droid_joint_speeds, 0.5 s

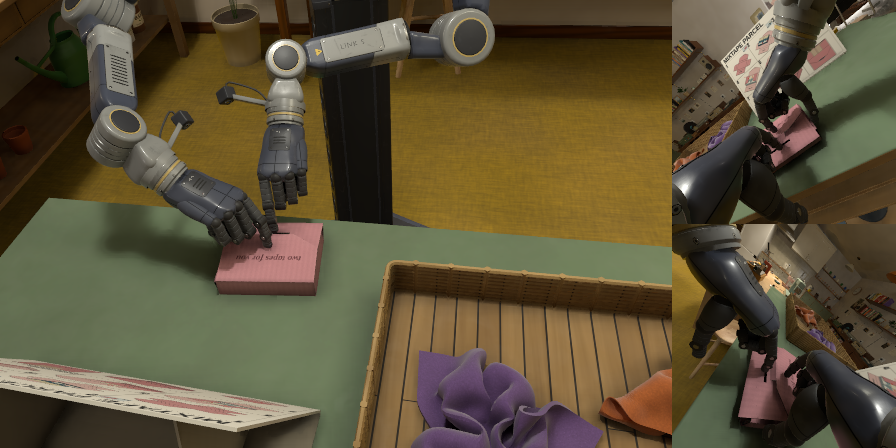R joints 84 55 -101 80 107 -53 -78, 449 -278 43, 12 20 -97, 51 83 23, 49, tips 15 3 124, 15 90 125, 6 43 74, -10 40 66, -21 39 59. L joints -34 33 -57 69 -20 -75 78, 383 -216 32, 20 -5 -98, -95 24 -21, 59, tips 15 3 124, 15 -97 125, 6 -44 74, -10 -40 66, -21 -39 60. Torso joints 696. Base. Camera 1084 -184 661, -71 6 -70, 16 98 -8

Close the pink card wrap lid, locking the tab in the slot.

[-0.02, 0.02, -0.03, 0.00, 0.03, 0.04, 0.00, 0.49, 0.000, 0.000, 0.000, 0.000, 0.002, 0.001, 0.000, 0.000, 0.000, 0.000, 0.000, 0.000, 0.000, 0.000, 0.000, 0.00, 0.00, 0.00, 0.00, 0.00, 0.00, 0.00, 0.40, 0.000, 0.000, 0.000, 0.000, 0.000, 0.000, 0.000, 0.000, 0.000, 0.000, 0.000, 0.000, 0.000, 0.000, 0.000, -0.001, 0.000, 0.000, 0.000]
